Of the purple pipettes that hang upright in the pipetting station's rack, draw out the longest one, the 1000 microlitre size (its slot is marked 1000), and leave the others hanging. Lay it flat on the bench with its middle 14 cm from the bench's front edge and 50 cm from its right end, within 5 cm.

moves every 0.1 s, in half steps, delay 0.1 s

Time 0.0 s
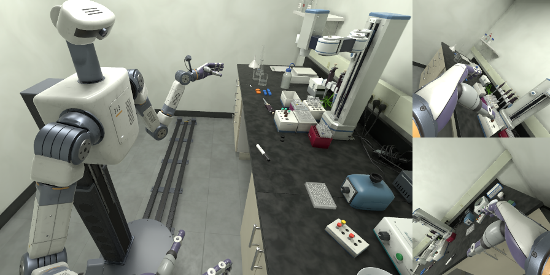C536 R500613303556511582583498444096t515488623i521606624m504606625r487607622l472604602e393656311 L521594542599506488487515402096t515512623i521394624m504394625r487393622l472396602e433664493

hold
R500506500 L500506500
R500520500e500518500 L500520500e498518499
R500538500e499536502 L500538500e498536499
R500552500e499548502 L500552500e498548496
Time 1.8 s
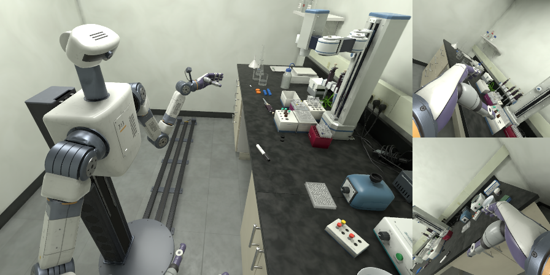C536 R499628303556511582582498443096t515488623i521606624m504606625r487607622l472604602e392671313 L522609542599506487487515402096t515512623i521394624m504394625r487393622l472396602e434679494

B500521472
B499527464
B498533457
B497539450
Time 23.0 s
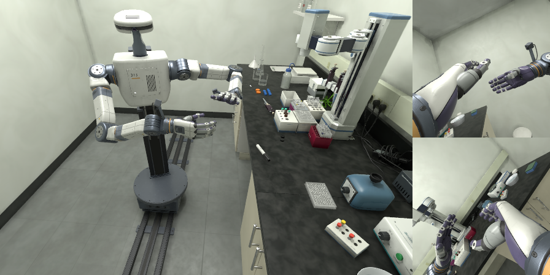C536 R502611434582500557557500418068t515506624i521588626m504588625r488589621l472591608e382647460 L518612452465542416499589545030t569412586i531372611m505363617r479370612l454391596e545614584

L516500512500492500500
L532500524500486500500i501499499m500499499r500499499l500499499
L548500537500478500500
L562498548502472501500i501497498m500498498r500497498l500498499
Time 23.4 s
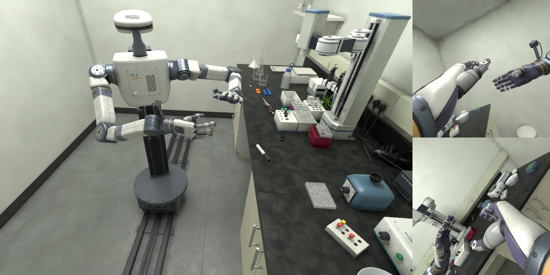C536 R502611433582500557557500418068t515506624i521588626m504588625r488589621l472591608e382647460 L523612456472542414496589545031t569412586i532371610m505362616r479370611l454390596e542618589

L576498557502466501500
L583498563502464501500i500497498m500497498r500497498l499498499
L585498569500462500500i500499499
L583500575500460500500i500498498m500497498r499498498l499498498
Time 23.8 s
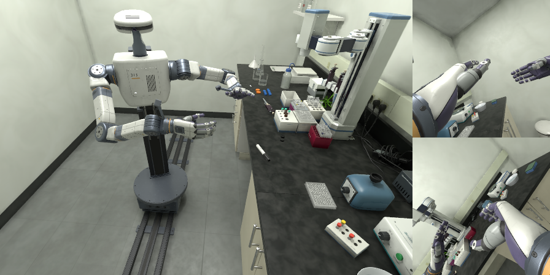C536 R502611434582500557557500418068t515506624i521588626m504588625r488589621l472591608e382647460 L540612468493543410484589543034t569412586i533368608m505358614r479367609l453387594e533626602

L581502578498460499500l500499499
L580502580499460497500i500498498m500498498r499498498l500498498
L581502583499460497500l500499499
L581502583498460499500i500498498m500498497r500497498l499498498
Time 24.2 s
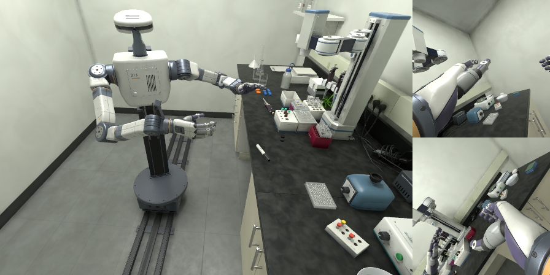C536 R502611434582500557557500418068t515506624i521588626m504588625r488589621l472591608e382647460 L557612483517542411474589537037t569412586i533366606m505356612r478364607l453386592e521635611

L581504583498460499500m500498498
L582502581499460497500i500497498m500497497r500498498l499498498
L582502581499460497500l500499499
L585502580499460497500i500498498m500498498r500498498l500498498
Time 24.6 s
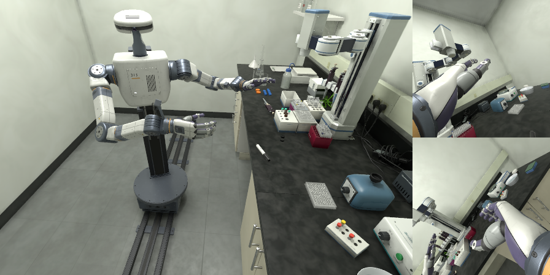C536 R502611434582500557557500418068t515506624i521588626m504588625r488589621l472591608e382647460 L574612500541541418467590528040t569412586i533362603m505353609r478362605l452384591e511644614

L587502582498460499500m500498499r500498498
L587502582501460498500i501498498m500497498r500498497l500498498
L588502583501460498500
L589502581501460498500i501498498m500498498r500497497l499498498
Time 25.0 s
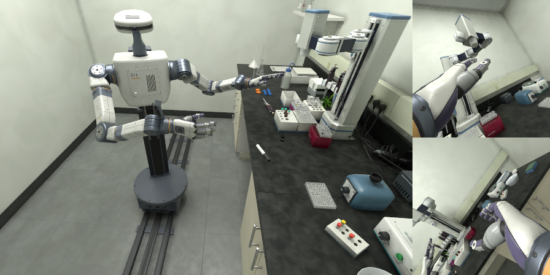C536 R502611434582500557557500418068t515506624i521588626m504588625r488589621l472591608e382647460 L592612516561540432461590519043t569412586i534360601m505350606r478360602l452382589e506651611

L593502578500460500500e505532464
L598500570502460501500i500498497m500498497r500497498l499498498
L604500559503460502500
L609498551504460505500i500497497m500497496r499498497l500498498
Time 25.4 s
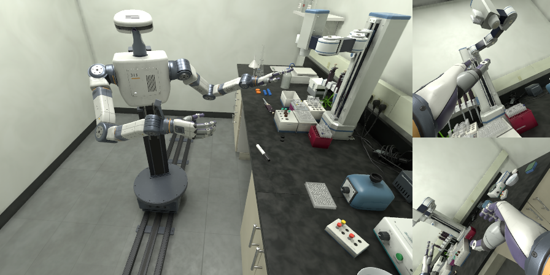C536 R502611434582500557557500418068t515506624i521588626m504588625r488589621l472591608e382647460 L611613531576541450457590509043t569412586i534359599m505350606r478356598l451379586e509657603

L615500545505462508500
L618498540506462510500i500498497m500494493r499498497l500498498
L620498534507464511500i500499498r500498498e574472434
L622496521509466517500i500498497m500496495r500498498l499499498e582450437
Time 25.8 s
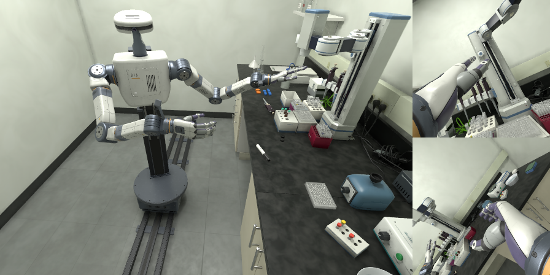C536 R502611434582500557557500418068t515506624i521588626m504588625r488589621l472591608e382647460 L634613540583548472450587500047t569412586i534356595m505345601r477354595l451378584e522655589

L627496505510472522500e590424442
L625494493510476527500m500499498r500499499l499498498e592404443
L615496487510480527500e585392450
L597496485507484523500e571388458
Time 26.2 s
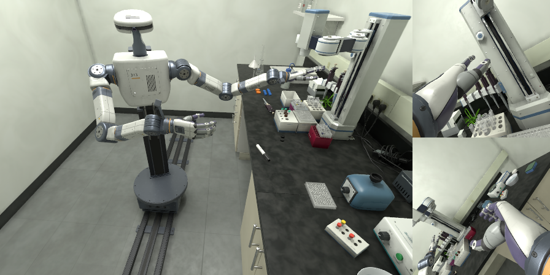C536 R503611433582500557557500418068t515506624i521588626m504588625r488589621l472591608e382647460 L658613540577563489436577496048t569412586i534354593m505345601r477352594l451377583e538638579

L583496486505490519500
L565496488502494515500
L546498490502498513500
L534498494501500510500e516442477
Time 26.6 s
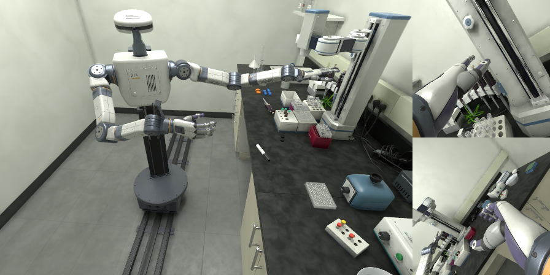C536 R502611434582500557557500418068t515506624i521588626m504588625r488589621l472591608e382647460 L671614538569572494428569494047t569412586i534354593m505346602r477352594l450376582e547619573

L527500493500502507500e513460470
L526500495500500504500e513464466
L526500499500500504500
L522498502500500504500
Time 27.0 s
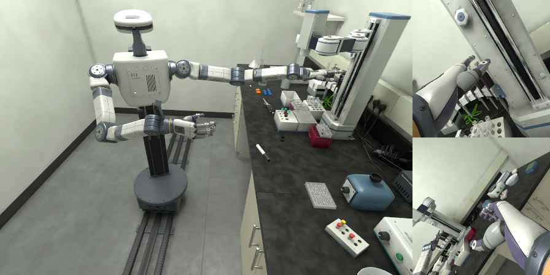C536 R502611434582500557557500418068t515506624i521588626m504588625r488589621l472591608e382647460 L676614538566575495425566494047t569412586i534354593m505346602r477352594l450376582e550611567

L520496498500500504500
L520498498500498504500
L519498495500500504500
L511498493501500503500
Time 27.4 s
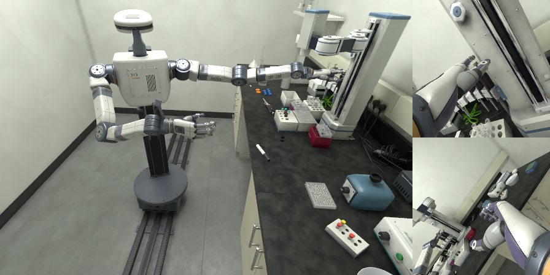C536 R502611434582500557557500418068t515506624i521588626m504588625r488589621l472591608e382647460 L680614538563577495423563494047t569412586i534354593m505346602r477352594l450376582e551606555

L504496493
hold
L502498501500500500500
hold
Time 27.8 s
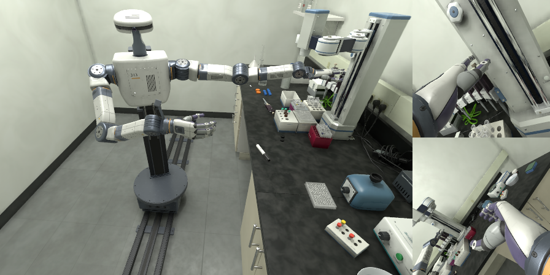C536 R502611434582500557557500418068t515506624i521588626m504588625r488589621l472591608e382647460 L680614537563578495422563495047t569412586i534354593m505346602r477352594l450376582e551603553

hold
L498500499
hold
hold
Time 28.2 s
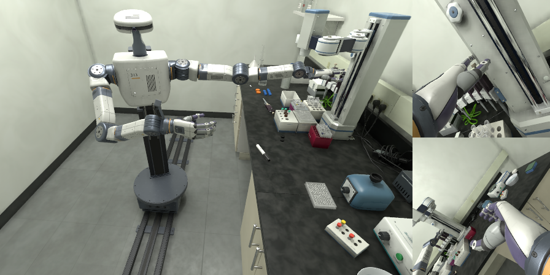C536 R502611433582500557557500418068t515506624i521588626m504588625r488589621l472591608e382647460 L680614537563578495422563495047t569412586i534354593m505346602r477352594l450376582e551604553

hold
L503510502
L506518501
L505524499
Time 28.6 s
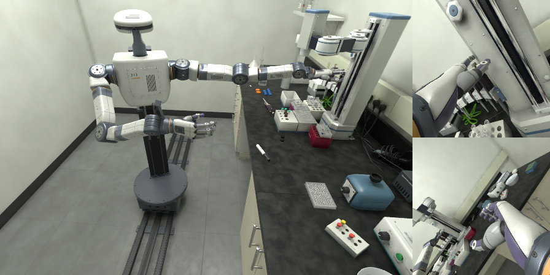C536 R502611434582500557557500418068t515506624i521588626m504588625r488589621l472591608e382647460 L681615537563578495422563495047t569412586i534354593m505346602r477352594l450376582e551602551

L503526499
L502526501
L500526500i500501502l500500501
L501514498501502498500i499502503m501498497r500501501
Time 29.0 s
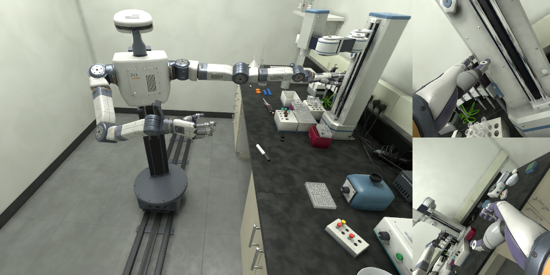C536 R502611434582500557557500418068t515506624i521588626m504588625r488589621l472591608e382647460 L681620537563578495422563495047t569412586i535354593m505346602r477352594l450376582e551602550

L503504499502502497500t498498499i499503504m501499498r500501502l501501502
L503498502500500496500t496497499i499504504m501501501r500502503l501502502
L503496499t496497499m501501501r500502502l501501502
L503494499499500497500t496497499i499503503m501502502r501503504l500502502
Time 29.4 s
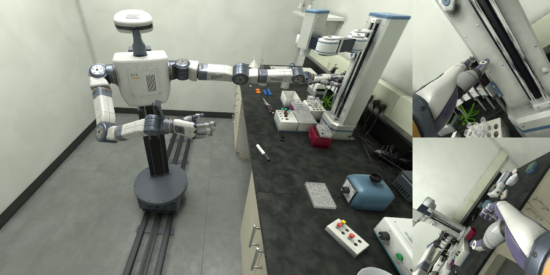C536 R502611434582500557557500418068t515506624i521588626m504588625r488589621l472591608e382647460 L682620537565576495424565495042t565410586i534359598m505348604r477355598l452379585e551603550

L503494499499500497500t496498499i500501502
L502494501500500496500t497498499i500501502r500501500l500502502
L503494499t497498499i499500500m500498497r500500499l500500501
L502494501499500497500t498499499i498505505m500499499r500503502l501504504
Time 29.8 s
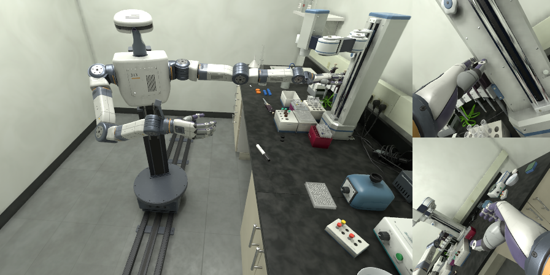C536 R502611434582500557557500418068t515506624i521588626m504588625r488589621l472591608e382647460 L682619537567574495425566495036t561407584i534361601m505352609r478358601l452380587e551602550

L501494498499500497500t498499499i498505505m501500500r501507507
L501494498i499507506m501501500r501509508l501503503
L502494501500500496500t498499499i499506505m501501500r501508507
L503494499t499500500i499507505m501501500r501508506l500499498e499486490
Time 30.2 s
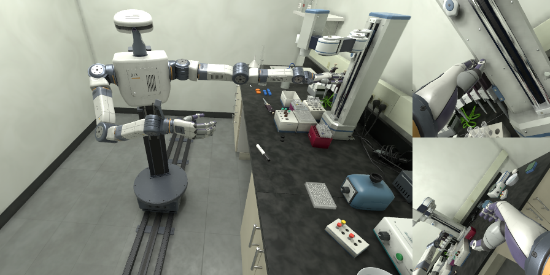C536 R502611434582500557557500418068t515506624i521588626m504588625r488589621l472591608e382647460 L683618537568573495427568495029t559406583i533368608m505356612r479367608l453387594e551602550

L503494499500500496500t499500500i499507505r501509506e500488493
L501494498i499506504m501499498r501508505e498496499
L501496498502500497500i499503502m501497496r500504503e500510504
L502494501i499507504m501499498r501509505l500498498e501508505
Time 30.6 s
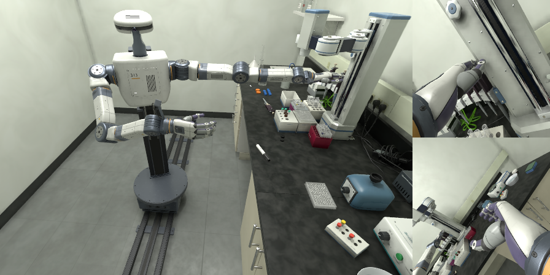C536 R502611434582500557557500418068t515506624i521588626m504588625r488589621l472591608e382647460 L683617537570572495428569495024t558406583i532374612m505360616r480376615l454387595e551601549

L503494499499500497500t501500500m501499498e501506505
L500496500499500497500i498508505m501500499r501509504l500499498e500502500
Li498507504m501499498r501509503
Lr501508503l499498497
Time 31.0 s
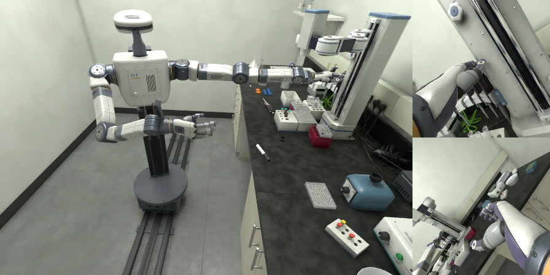C536 R502611434582500557557500418068t515506624i521588626m504588625r488589621l472591608e382647460 L683616537571570495430571495020t559406583i531379615m505363618r481387620l454389596e551602550

Lr501507502
Li499504502m501496496r501506502l499497496
Li499503501m501495495r501505501l499496496
L501502498i499502501m501494494r501504501l499496496
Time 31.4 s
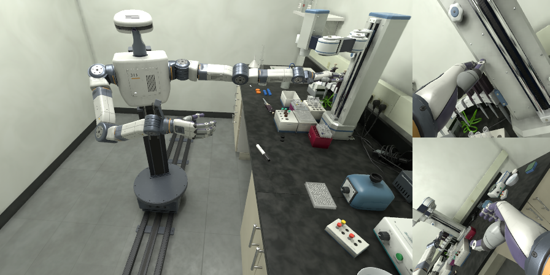C536 R502611434582500557557500418068t515506624i521588626m504588625r488589621l472591608e382647460 L683615537571570495430571495020t559406583i531379615m505363619r482396623l454388595e551603550

L500500500501502503500m501493494r500504501l499496496
L501498503m501494494r500503501l499496496
Re500498500 L500496507502500501500i499502501r500503501e500508500
L498496511500498500500m501496496r500502500e500524507
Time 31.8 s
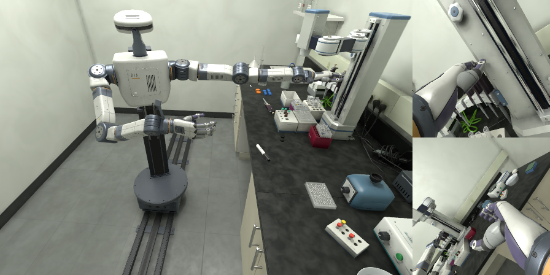C536 R502611434582500557557500418068t515506624i521588626m504588625r488589621l472591608e382647460 L683615538570571495429570496021t559406583i531380615m504361616r483400624l453386593e551602550

L496494511i499500500m501497496r500502500
L495492509i499501500r500502500
L494492506r501503500l499498497
L496492502i499500500
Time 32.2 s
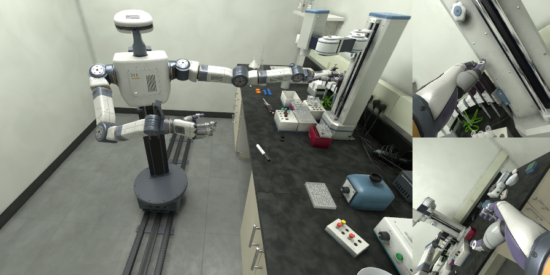C536 R503611434582500557557500418068t515506624i521588626m504588625r488589621l472591608e382647460 L682614539570571495429570495020t559406583i531382616m504361617r483403624l453386593e551608553

L496492502t510506503i501490494m501500499r497472490l501503502
L497494501i501487493m501500498r496472491l501502502
L498496499t507505502i501487492r497477491
L498500496t502502501i500496498m501498497r499490494
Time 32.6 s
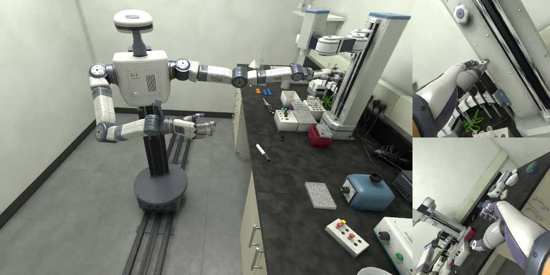C536 R502611434582500557557500418068t515506624i521588626m504588625r488589621l472591608e382647460 L682613539571571495429570495031t568412586i532370609m505362616r480376615l454389597e550609554

L498500496i500501501m500501500
L496500495i499503502m500501501
hold
L497500498
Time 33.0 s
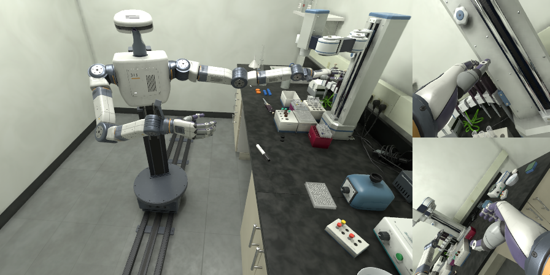C536 R502611433582500557557500418068t515506624i521588626m504588625r488589621l472591608e382647460 L681613538571571495429570495031t569412587i532371610m506362616r480371612l454389596e550611555

L497500498
Lr500499500
L502500501
L505498503
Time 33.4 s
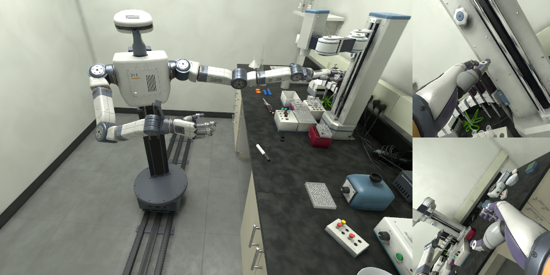C536 R502611434582500557557500418068t515506624i521588626m504588625r488589621l472591608e382647460 L681613538571571495429570495031t569412587i531371610m506362616r480370611l454389596e550611555

L506498506
L504500505
L505500508
hold
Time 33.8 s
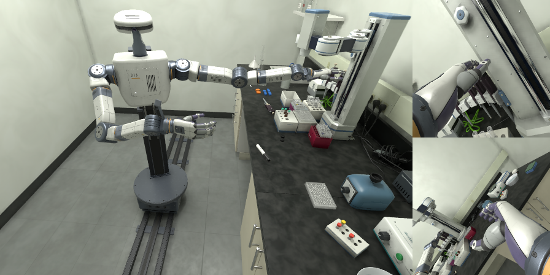C536 R502611434582500557557500418068t515506624i521588626m504588625r488589621l472591608e382647460 L682613539570571495429570495031t569412587i531371610m506362616r480370611l454389596e550609554

L504498505
L502498501
L499500497
L496500495
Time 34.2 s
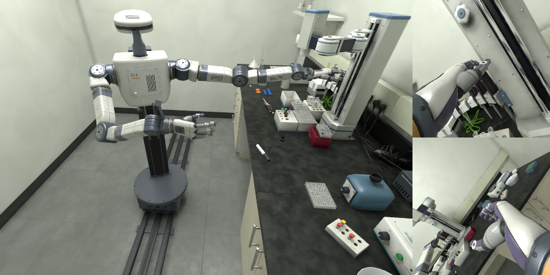C536 R502611433582500557557500418068t515506624i521588626m504588625r488589621l472591608e382647460 L682612540571571495429570495031t569412587i532371610m506362616r480370611l454389596e551607553

hold
hold
hold
L498500499501500503500i501496497m500496497r499496497l499497497
L498502499501500505500i501494496m500494495r499494495l499496496
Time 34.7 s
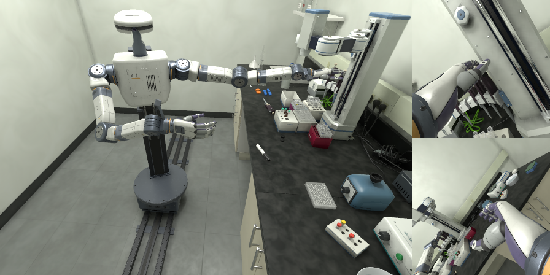C536 R502611434582500557557500418068t515506624i521588626m504588625r488589621l472591608e382647460 L682612539570571495429570495031t569412587i532371610m506362616r480370611l454389596e550609554

L499500497500500507500
Li501496497m500495496r499496496l498495495
L500498496
L500498496501500503500i500497497m500496497r500496497l498495494
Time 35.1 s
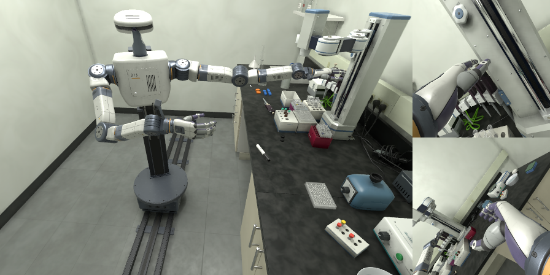C536 R502611433582500557557500418068t515506624i521588626m504588625r488589621l472591608e382647460 L682612539568573495427568495038t569412587i533364605m506355610r478364606l453386594e551606553

L500498496
L500496496501500503500i500497496m500497497r500497497l499496495
L500500496501500503500l499496495
L502502497i501497496m500497496r499497496
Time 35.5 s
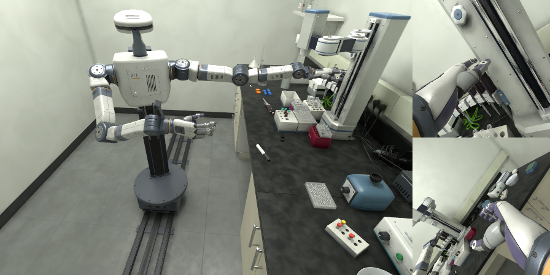C536 R502611434582500557557500418068t515506624i521588626m504588625r488589621l472591608e382647460 L682612538567574496425566495041t569412587i533361602m506351607r478360603l452384591e551604551

L502506497499500502500l499496495
L501506498500500504500i501497497m500496496r499497496l499496495
L498504499l499496495
L497504501i500497497m500497496r500497496l499496495
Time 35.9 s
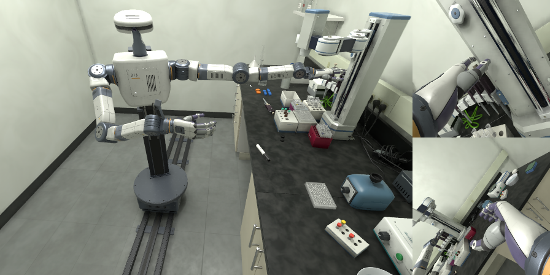C536 R502611434582500557557500418068t515506624i521588626m504588625r488589621l472591608e382647460 L682613538565576495424565495045t569412587i534358598m506347602r477356598l452382589e551600550

L497504501501500503500l499496495
Li500497496m500497496r500497496l499496494
hold
hold
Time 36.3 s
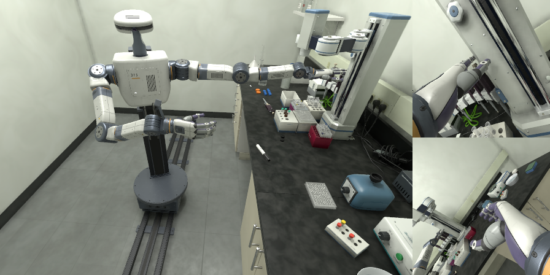C536 R502611434582500557557500418068t515506624i521588626m504588625r488589621l472591608e382647460 L681614538564577495423564495048t569412587i534355594m506344598r477353594l451378585e551601550

hold
hold
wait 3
L499510497
L499518497499500502500
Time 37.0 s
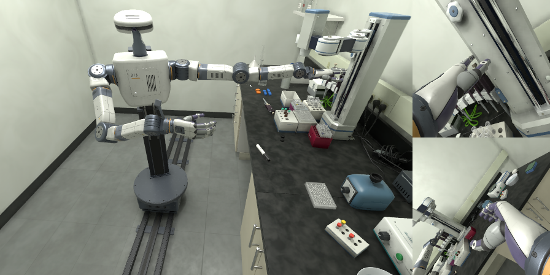C536 R502611434582500557557500418068t515506624i521588626m504588625r488589621l472591608e382647460 L681614538564577495423564495049t569412587i534354593m506343598r477352593l451378585e551601550

L499522497
L501520498
L501518498
L500518500
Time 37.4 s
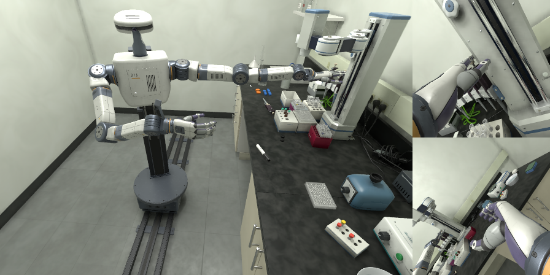C536 R502611434582500557557500418068t515506624i521588626m504588625r488589621l472591608e382647460 L681618537563577495423563495049t569412587i534354593m506343597r477352593l451378585e551603550

L498518499
L500520500i500500501
hold
L500506500
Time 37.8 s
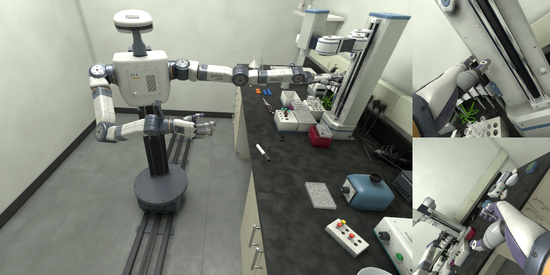C536 R502611434582500557557500418068t515506624i521588626m504588625r488589621l472591608e382647460 L681621537563577495423563495050t569412587i535353592m505343597r477352593l451378585e551605550

hold
hold
hold
L500498500i499500500m500502502r500501502l500499498
L500496500i500499498m500500501r500503504l500498497
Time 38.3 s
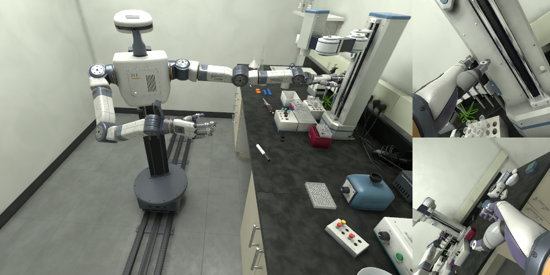C536 R502611434582500557557500418068t515506624i521588626m504588625r488589621l472591608e382647460 L681621537563577495423563495048t569412587i534355595m505343598r477352593l451378585e551605550

L502494501i500499499m500502502r500504505l500498497
L502494501501500498500t498498499i500500499m501504505r501504505l500498498
L503494499499500497500t497498499i500501501m501505506r501505506l500499499
L502496501500500496500t497498499i499502502m501506507r501505506
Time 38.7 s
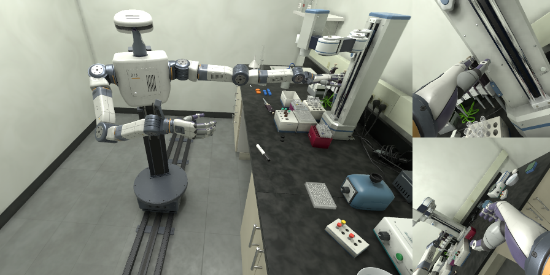C536 R502611434582500557557500418068t515506624i521588626m504588625r488589621l472591608e382647460 L681620537564577495423564495045t568412586i534356596m505346602r478357599l451378585e551604550

L502496501t497498499i499505505m500506506r501505506l500501501
L502496501500500496500t496497499i499504504r500504504l500501500
L502496501t495497499i499504505m500505505r500503503
L502496501i499505505m500505505r500501500l500502502
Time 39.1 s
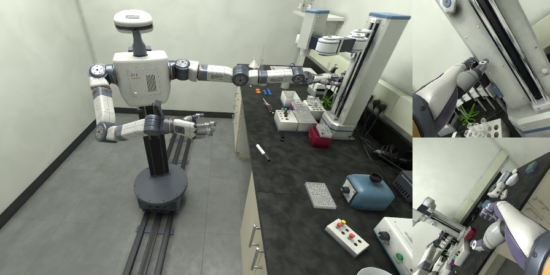C536 R502611434582500557557500418068t515506624i521588626m504588625r488589621l472591608e382647460 L682620537566575495425566495037t564408585i534361601m505353609r478363606l452379585e551605550

L502496501499500497500t506504502i499501502m501499500r500498498l501504505
L502498501i499502501m501499499r500500499l501506507
L502498501i499500500m500501500r500501500l500501502
L503496502501500498500i500501501m500503502r500502502l500501501
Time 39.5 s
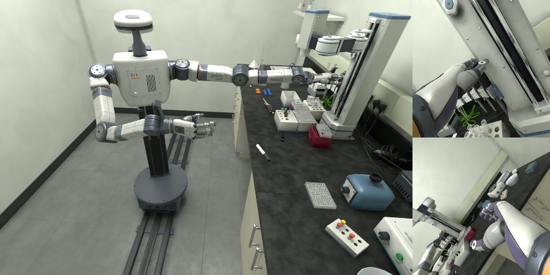C536 R502611434582500557557500418068t515506624i521588626m504588625r488589621l472591608e382647460 L682619537567574495426567495037t568411587i533364604m505354610r478363605l452384591e551604550

L503496499i500503502m500504503r500503503l501502502
L501494498500500496500t499499499i499504503m501505504r501506505
L501496498i499505504m501507505r501507505l501503502
L502496501i499502502m501504503r501504503l500501501
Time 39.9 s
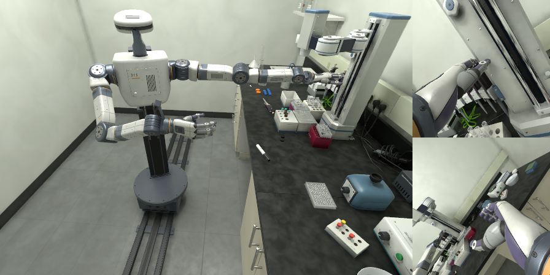C536 R502611433582500557557500418068t515506624i521588626m504588625r488589621l472591608e382647460 L683618537568573495427568495033t568411586i533368607m505360614r479368610l453385592e551603550

L502496501499500497500t498499500i499504503m501505503r501504503l500502501e501488494
L502496501t501501501i499500500m501500500r500499500l501504503e501486494
L501496498499500497500i499500500m500501501r500501501l500501500e499490497
L500496500i499501501m501499500r500499499l501503502e501498498
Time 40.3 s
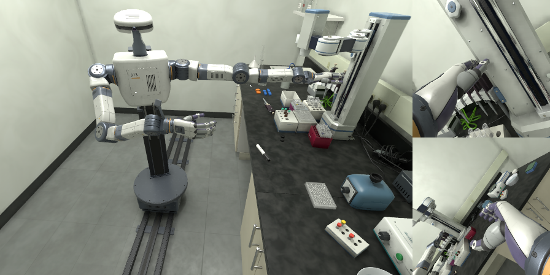C536 R502611434582500557557500418068t515506624i521588626m504588625r488589621l472591608e382647460 L683617538569572495428569495029t568411587i533371610m505363617r480371612l454389595e551601549

L500496500501500498500
Lt500501500
L500498500m501499499
hold
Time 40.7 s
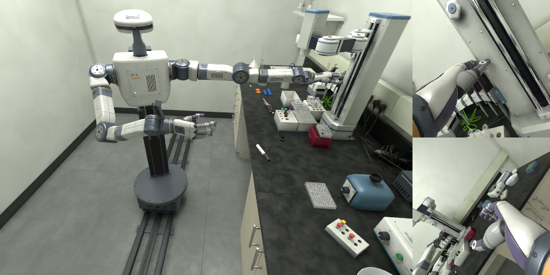C536 R502611434582500557557500418068t515506624i521588626m504588625r488589621l472591608e382647460 L683617537570572495428569495029t568412587i532372611m505363617r480371611l455391596e551601549

Li499499499
Lm502498499
hold
Lm502499499
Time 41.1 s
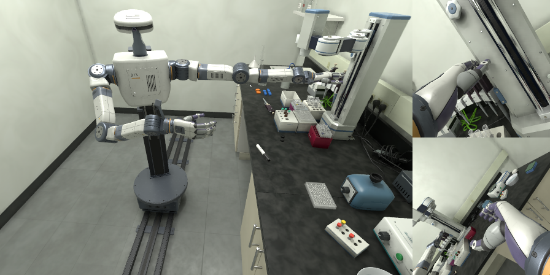C536 R502611434582500557557500418068t515506624i521588626m504588625r488589621l472591608e382647460 L683617537570572495428570495031t569413587i532372611m505362617r480371611l455391596e551601549

L500496500499500497500i499498499
L502494501
L500492504i498498499e500516507
L496492507e501536514
